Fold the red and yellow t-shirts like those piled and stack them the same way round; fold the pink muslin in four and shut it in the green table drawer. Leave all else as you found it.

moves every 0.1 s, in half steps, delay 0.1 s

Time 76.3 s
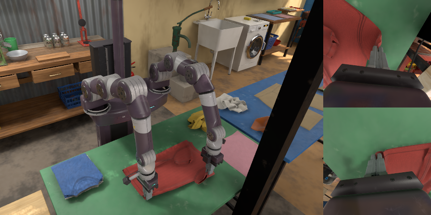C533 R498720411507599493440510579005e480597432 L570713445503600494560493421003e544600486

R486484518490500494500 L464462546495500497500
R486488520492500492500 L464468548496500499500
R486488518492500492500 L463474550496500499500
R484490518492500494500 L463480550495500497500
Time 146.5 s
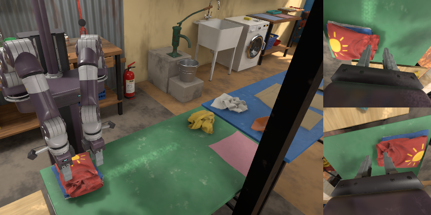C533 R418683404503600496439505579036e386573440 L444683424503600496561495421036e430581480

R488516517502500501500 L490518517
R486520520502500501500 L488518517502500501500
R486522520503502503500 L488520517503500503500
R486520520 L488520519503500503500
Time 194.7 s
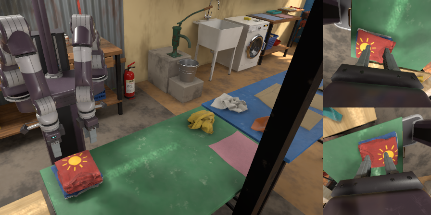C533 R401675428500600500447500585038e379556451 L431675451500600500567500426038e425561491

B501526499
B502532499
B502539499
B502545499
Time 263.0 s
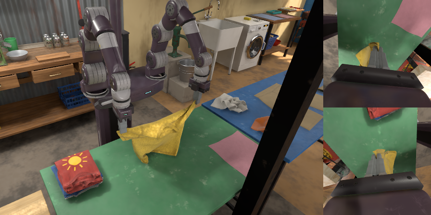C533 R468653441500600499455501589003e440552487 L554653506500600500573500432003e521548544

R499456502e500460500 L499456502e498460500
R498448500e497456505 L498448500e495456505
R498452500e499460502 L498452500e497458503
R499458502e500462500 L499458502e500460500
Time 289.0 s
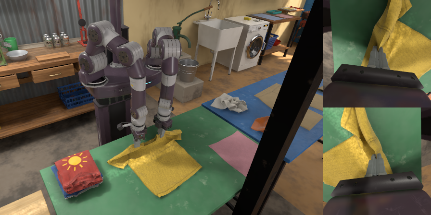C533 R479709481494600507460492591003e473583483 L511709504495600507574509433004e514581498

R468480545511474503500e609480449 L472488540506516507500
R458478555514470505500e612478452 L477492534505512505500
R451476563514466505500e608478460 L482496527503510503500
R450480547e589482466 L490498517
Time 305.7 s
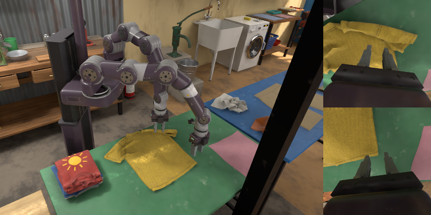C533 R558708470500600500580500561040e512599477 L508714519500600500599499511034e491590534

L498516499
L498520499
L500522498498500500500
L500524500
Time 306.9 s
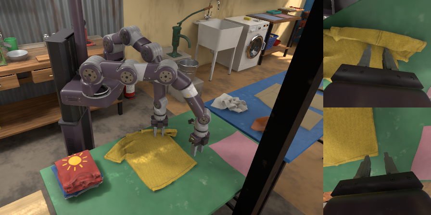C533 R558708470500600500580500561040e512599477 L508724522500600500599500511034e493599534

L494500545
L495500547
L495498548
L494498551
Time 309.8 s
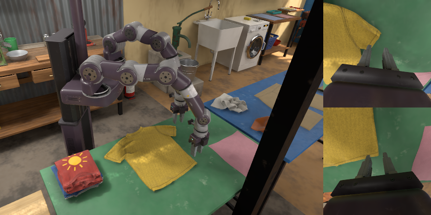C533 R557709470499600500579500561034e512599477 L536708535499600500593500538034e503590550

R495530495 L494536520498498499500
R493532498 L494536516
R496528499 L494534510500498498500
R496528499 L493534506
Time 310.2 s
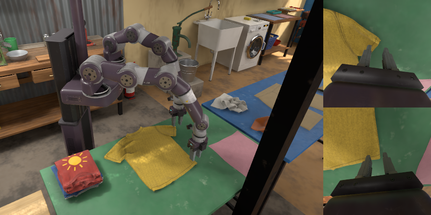C533 R557716469500600500580500561034e512605476 L535717538500600499592501539034e505596552

R498526500 L495530505
R498522500 L497524503
R498516500 L499516502
R498508500 L499508502
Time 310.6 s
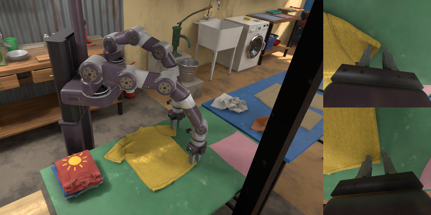C533 R557722468500600500580500561034e511612476 L534723539500600500592500540034e505602552

hold
L498498500
hold
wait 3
R498500500 L498500500
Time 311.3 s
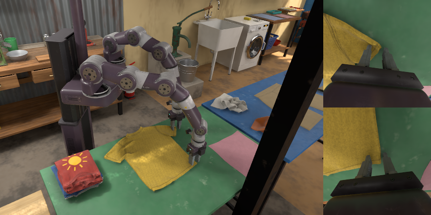C533 R557723468500600500579500561034e511613476 L534724539500600500592500540034e505603552

R498502500 L498504500
R498504500 L498504500
R499504502 L498502500
R499504502 L498504500
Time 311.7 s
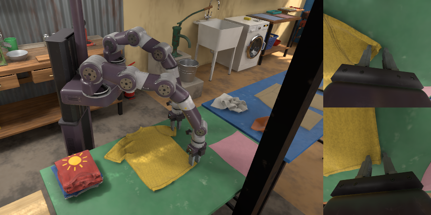C533 R557724468500600500580500561034e511614476 L534725539500600500592500540034e505604552

R498504500
L499504502
hold
hold
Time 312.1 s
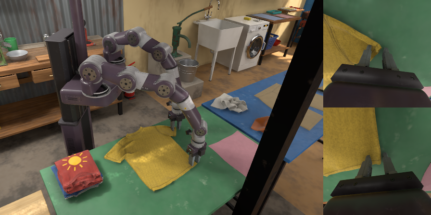C533 R557724468500600500579500561034e511615476 L534725539500600499592500540034e506605552

hold
hold
R499504502500500500466 L498504500500500500466
hold
L499502502
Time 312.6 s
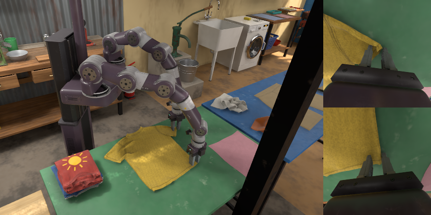C533 R557724468500600500579500561013e511615476 L534725539500600499592501540013e506605552

hold
L499504502
hold
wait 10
R496500501 L497496503
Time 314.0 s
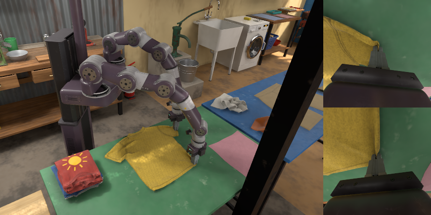C533 R557724468500600500579500561003e511615476 L534725539500600499592500540002e506605552

R496498501 L496488501500498502500
R498494500499500502500 L494478499499496504500
R496488499497500503500 L494466499497496505500
R496484499497502503500 L491458496495496505500
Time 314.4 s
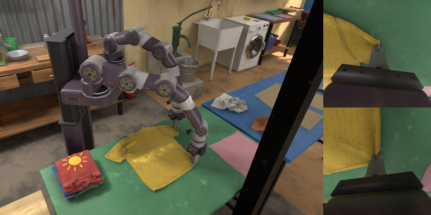C533 R557723468499600499579501561003e511614476 L534722539498600499591502541002e505602552

R496482499497502505500 L486452493496494507500
R493480498497500505500 L479448489496492509500
R490480494497500505500 L473448482494492510500
R486482493495500505500 L466450477494492510500
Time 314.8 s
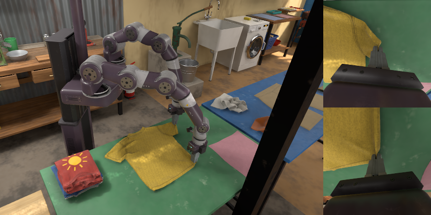C533 R556719467496600497579505560003e512611477 L531711536494600495589508546002e504593553

R486484493495500505500 L461452474495492512500
R486484491495500505500 L456458470495492512500
R485486489496500507500 L451464467495492512500
R483488490496500507500 L448468463495492512500
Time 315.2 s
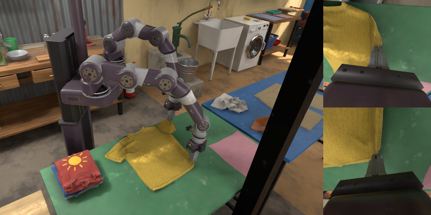C533 R553716465492599493579511560003e512608476 L522701530487599490585516551002e501583551

R481490490495500505500 L446474462495492512500
R481490490495500505500 L441482461493492512500
R481492488495500505500 L441488459492492510500
R481496488495500505500 L441494459495492512500
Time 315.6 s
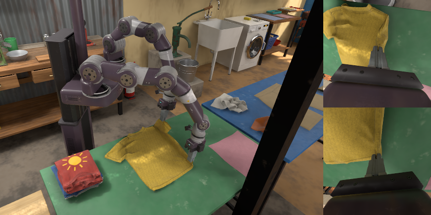C533 R550714463488599490579516560003e512606476 L510696521480597485580524555002e496578547

R481498488497500505500 L441500459495492512500
R481500490498500507500 L441506461495492512500
R483500490496500507500 L443510460495494512500
R483502490493500506500 L446518462495494512500
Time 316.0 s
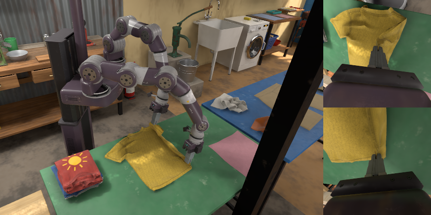C533 R546715460483598488578521559003e512605475 L498697512474595481574532559002e491578541

R483504490495500505500 L448526465493492512500
R484506492495500505500 L453530468493492512500
R486508493495500505500 L458534471495492512500
R488510495495500505500 L461540476495492512500
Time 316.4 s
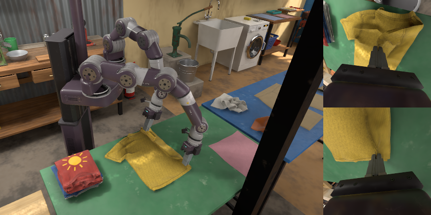C533 R543716457479597484577526559003e512607474 L488703504467591476568540561002e488584536

R488510495495500505500 L466544479495492512500
R491510496495500505500 L473544484496492509500
R493510498495500505500 L481544490496492509500
R496508499 L486540495496494509500
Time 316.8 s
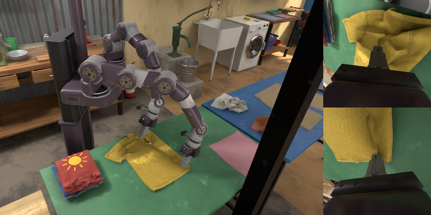C533 R541719456475595481576531558003e511611475 L482712499462588472561547564002e487595533

R496508501497500503500 L491534498496496507500
R498504500 L494526499497496505500
R497502503499500502500 L496518501499496502500
R497500503 L498508500
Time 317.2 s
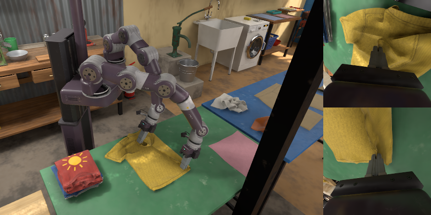C533 R541721455473594480575534557003e511614475 L480719498458585469556551565002e488604533

hold
hold
hold
R498498500500500500528 L499498502500500500528
hold
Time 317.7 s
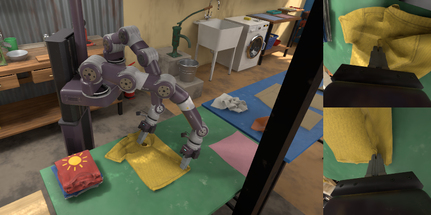C533 R541721456473594480575534557003e511615475 L480720498458585468556551565004e488605533

hold
hold
hold
R499498502
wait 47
L496498501
R498498500 L494498499498500500500
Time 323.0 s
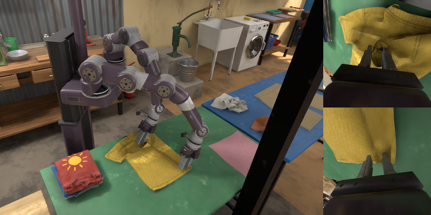C533 R541721455473594480575534557030e511615475 L480720498458585468556551565030e488605533

R496498499 L493498498
R493498498 L493498496
R493498496 L490498494500500502500
R490498494 L486498493
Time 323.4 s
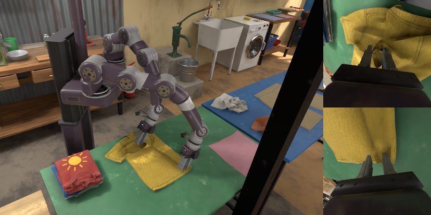C533 R540721455473594480575534557031e511615475 L479720497458585468556552565030e488605532

R484498492 L484496492
R481496490 L481496488
R481496490 L481496488
R481496490 L483494490
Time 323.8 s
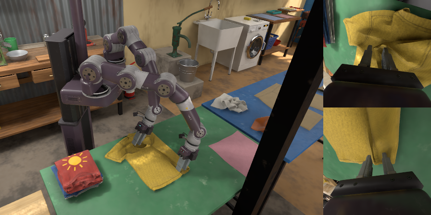C533 R537721453473594480575534557031e511612473 L476720494457585468556552565030e485605530

R484490492 L486490491
R490482494 L486484493500500498500
R491476496 L488478495
R491470496500498498500 L491472498501500498500
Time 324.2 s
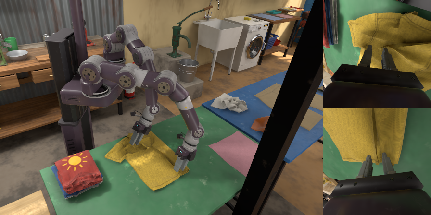C533 R534718451473594480575534557031e511609472 L473717492458585468556552565030e483603529

R491462498505494495500 L503460503506502490500
R492452500510488491500 L513446513512502483500
R490438500514484488500 L526432524515504478500
R490428500517484486500 L539422532517504475500
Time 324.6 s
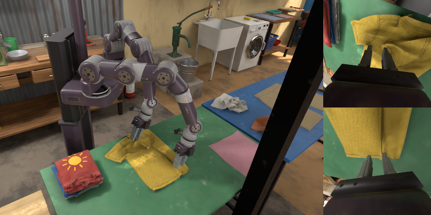C533 R533710450479596483572527564031e510597470 L475707494466590474561542567030e480592528

R490428502517482486500 L545428534517502475500
R486434503515482486500 L548442536519502477500
R484442504514482488500 L552454535519500477500
R482448502510482489500 L553464532517498477500
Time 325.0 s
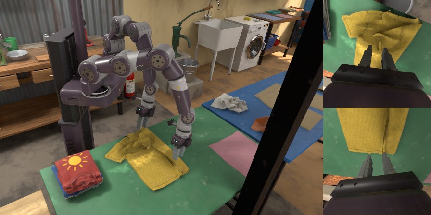C533 R530695450492599493565511575031e505578465 L485693501483598487568522570030e478574530

R483456504508484492500 L550474529516496480500
R483466504509486494500 L545482526514496482500
R486476503507490494500 L534490521511498487500
R490484502503494497500 L524494515508498490500
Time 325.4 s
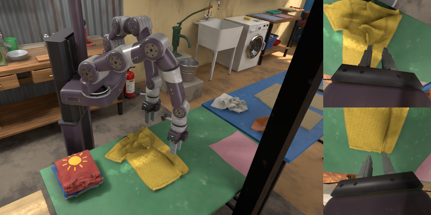C533 R527686450499600499556502583031e499568463 L496688506496600497568505573030e479567531

R493492504502496500500 L513496509
L503498505501500498500
hold
R499498502
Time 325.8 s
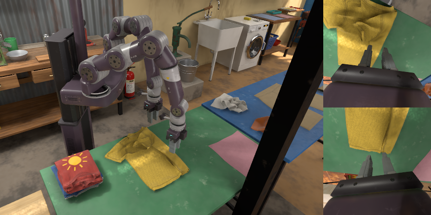C533 R526685450500600500554500584031e497565462 L498687508499600499568501574030e479566531

hold
hold
hold
L497498503
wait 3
B500500499
B500502495
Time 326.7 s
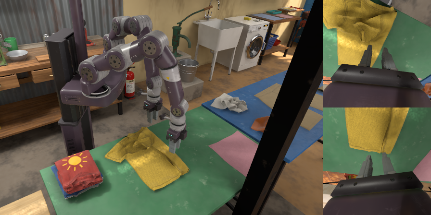C533 R526685450500600500554500584031e497565462 L498687508499600499568501574030e479566531

B500504489
B500505482
B500507476
L498500500 B500509470
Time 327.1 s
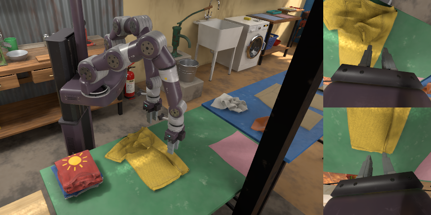C533 R523685449500600500557500582031e495565461 L497687507499600499570501571030e479566531

B500511465
B500513460
B501515454
B501516449
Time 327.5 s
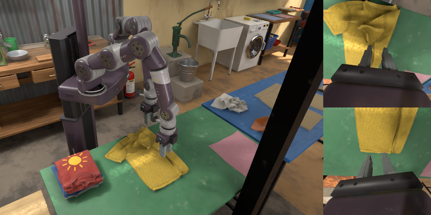C533 R514685443500600500565500576031e487565458 L494688503499600500577501563030e479567529

B501517444
B501518439
B501520436
B501521432
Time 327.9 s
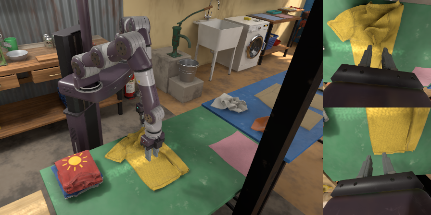C533 R498685435500600500577500564031e474565455 L489688499499600500587501549030e478567526

B501522428
B501523426
B501524423
B501524421
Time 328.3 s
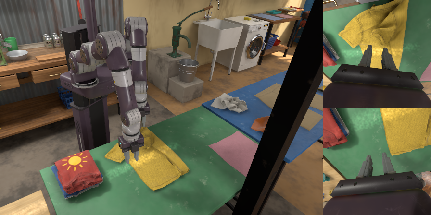C533 R475685430500600500589500545031e457565455 L480688494499600500596501529030e476567524

B501525419
B502525418
B502526417
B502526416
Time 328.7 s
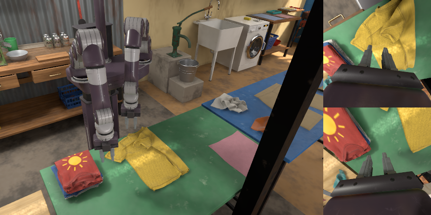C533 R449685431500600500598500522031e437566459 L470688491499600500600501505030e473567521

B502526416
B501525417
B501525418
B502525420
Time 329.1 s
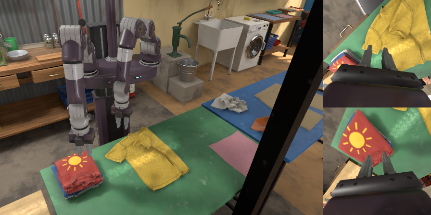C533 R424685438500600500600500496031e419566469 L459688491499600500598501479030e470567519

B502525421
L502498501500500500500 B501524423
B501523426
B501522429
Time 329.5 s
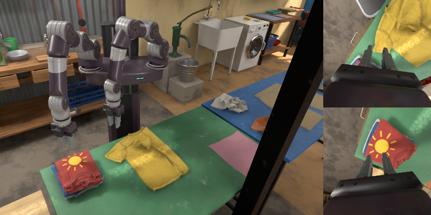C533 R402685451500600500596500472031e405566482 L449688494500600500590501456030e466567518

B501520432
B501519436
B501519441
B501517445
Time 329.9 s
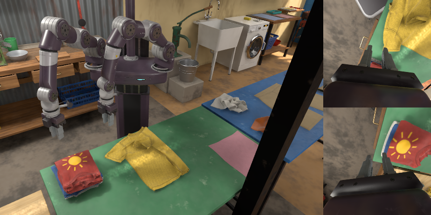C533 R385685466500600500588500452031e395565495 L440688498500600500578500438030e462567518

B501515450
B500514455
B500513460
B500511465
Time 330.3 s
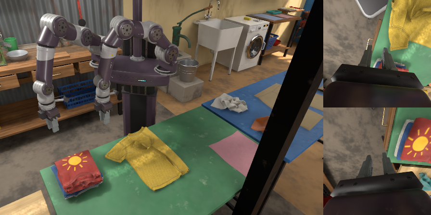C533 R376685479500600500579500439031e390565506 L435688502500600501567501426030e460567518

B500509471
B500507477
B500505483
B500503489
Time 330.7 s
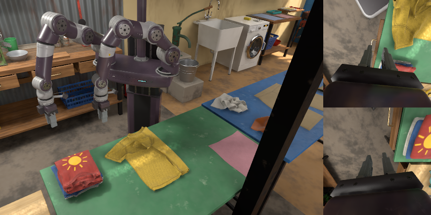C533 R371685487500600500573500432031e388565513 L433688505500600501560501420030e459567519

hold
hold
hold
R507498502500496500504 L513498493500496500504
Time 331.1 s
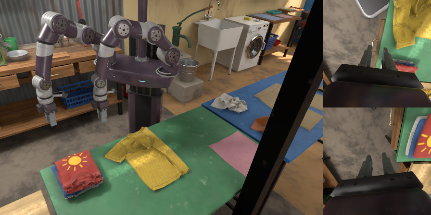C533 R370685489500600500572500431031e387565515 L432688505500600501559501419030e458567519

R511498503500492500500 L524498482500490500500
R515498503500488500500 L534498471500486500500
R519498504500484500500 L544500463500482500500
R526498504500480500500 L555500454498478500500
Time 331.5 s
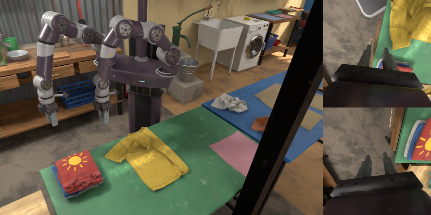C533 R372685489500600500576500435035e388565515 L436687501500600501564501423034e461566516

R532498503500478500500 L561498444498472500500
R538500503500474500500 L566498439500468500500
R541500500500472500500 L569498436500468498500
R545500499500472500500 L568498434500468498500
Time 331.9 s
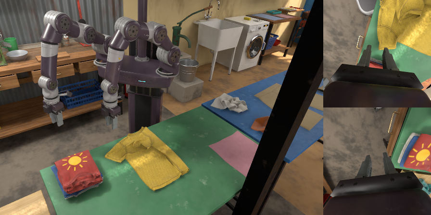C533 R378685490500600500586500449035e392564513 L449688490499600501578501438034e469565507

R545500499500472500500 L565498435498466499500
R547500499500472500500 L563498437498466499500
R551502498500472500500 L559498438498468499500
R554504495498470500500 L557502437498468499500
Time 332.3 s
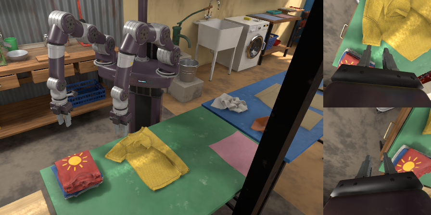C533 R388686489500600500595500469035e398563511 L463687475500600501591501459034e479565498

R558506494500466498500 L556504435500466500500
R566508490500466498500 L556508435500464500500
R571512489500466500500 L553512432498464499500
R575514488500466500500 L550516433498466499500
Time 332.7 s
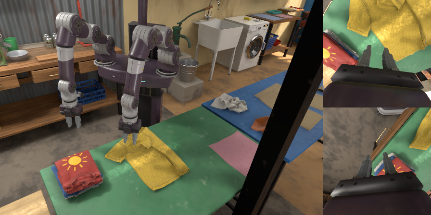C533 R401687488500600500600500494035e407564508 L475689461499600501599501484034e489568489

R577516486500464498500 L546520435498466499500
R574516484500464498500 L543522438498466500500
R570518483500466500500 L540522443500466500500
R561520481500466500500 L535522448500466498500
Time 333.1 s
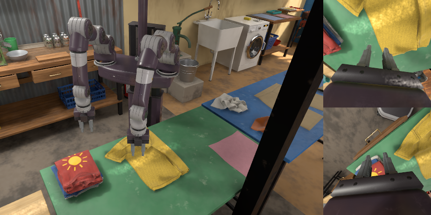C533 R417691484500600500598500521035e419567504 L486693447499600501599501510034e497576482

R551520482500466498500 L530522456498466499500
R543520481500472498500 L526520461498474500500
R537520481500480498500 L523518466498480500500
R535520481498482499500 L521518468498482499500
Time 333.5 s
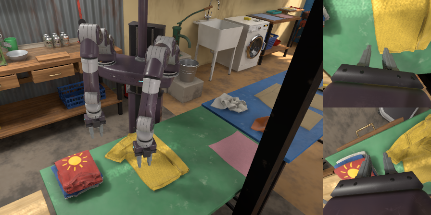C533 R429696480499600501590500544035e429572501 L493699436500600501594500534034e502585477

R533522482498482499500 L520520471498484499500
R531526482500482500500 L518522473498484500500
R527526485500482500500 L517520475498484500500
R524526488498482499500 L513520478498484500500
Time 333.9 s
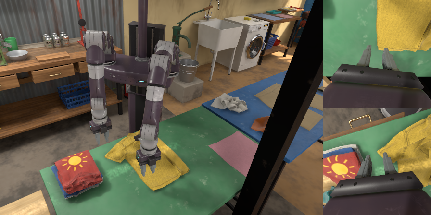C533 R437702476500600501583500556035e434579499 L498704429500600500589500546034e505592474

R520524489498484499500 L510518483498486500500
R514522490500486500500 L508516490500488500500
R511518493500488500500 L504512493500490498500
R508514498500492500500 L501510496498492499500
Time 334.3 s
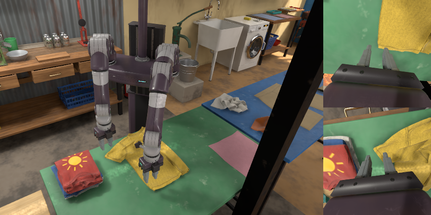C533 R441707473500600500575500566035e438585497 L500708425499600501583500555034e507599473

R504508499498494499500 L500506500498494500500
R502504500 L500502502
R500500502
R499498502500500500500
